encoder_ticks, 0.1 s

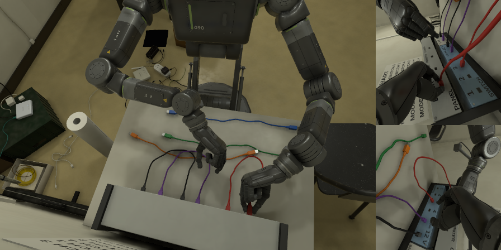R joints 79 21 -82 101 34 -55 -6, 559 56 921, 71 -11 -69, 15 99 0, 25, tips 15 19 124, 15 75 125, 6 43 74, -10 40 66, -22 40 59. L joints 51 35 -30 85 78 -48 -98, 667 186 950, 88 -8 -47, 7 100 -4, 1, tips 17 -36 123, 16 -58 126, 7 -45 63, -10 -43 56, -22 -42 51. Torso joints 249. Camera 757 89 1653, -41 -15 -90, -17 98 -9
2951,2282,1113,3194,2439,1426,1976,25,15,19,124,15,75,125,6,43,74,-10,40,66,-22,40,59,2628,2443,1707,3017,2930,1497,931,1,17,-36,123,16,-58,126,7,-45,63,-10,-43,56,-22,-42,51,249

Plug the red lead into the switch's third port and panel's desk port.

2950,2282,1112,3192,2439,1428,1975,25,15,19,124,14,75,125,6,44,74,-10,40,66,-21,39,58,2643,2429,1707,2982,2938,1500,906,0,21,-72,103,24,-19,102,7,-45,62,-10,-43,56,-22,-42,51,249
